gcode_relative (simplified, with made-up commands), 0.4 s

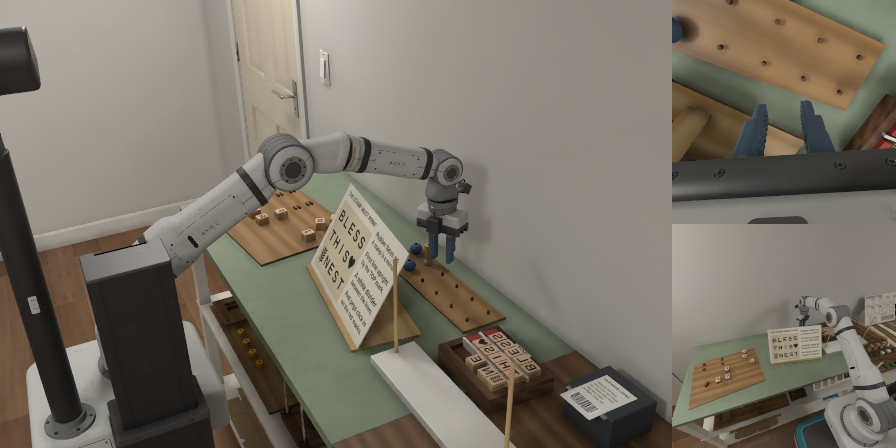R 39 -712 139, -1 0 -100, -89 -45 1, 31. Base. Camera -1179 66 978, 82 -34 -46, -41 -91 -5

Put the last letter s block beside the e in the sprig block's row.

G91 G1 X66.3 Y-11.4 Z4.6 A-0.1 B0.0 C6.8 S31.0
